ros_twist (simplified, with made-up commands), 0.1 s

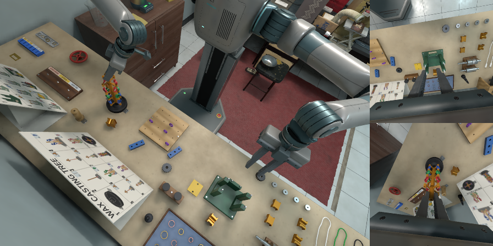R 622 -226 1075, 28 -43 -86, 83 56 -1, 15. L 606 455 1120, 26 0 -97, 0 100 0, 35. Base. Camera 906 287 1696, -44 -18 -88, -58 81 12

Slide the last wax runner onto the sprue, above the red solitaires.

right_twist: {linear: {x: -0.001, y: 0.000, z: -0.019}, angular: {x: 0.00, y: 0.00, z: 0.00}}
right_gripper: {position: 0.000}
left_twist: {linear: {x: 0.000, y: 0.000, z: 0.000}, angular: {x: 0.00, y: 0.00, z: 0.00}}
left_gripper: {position: 0.035}
cmd_vel: {linear: {x: 0.000, y: 0.000}, angular: {z: 0.00}}
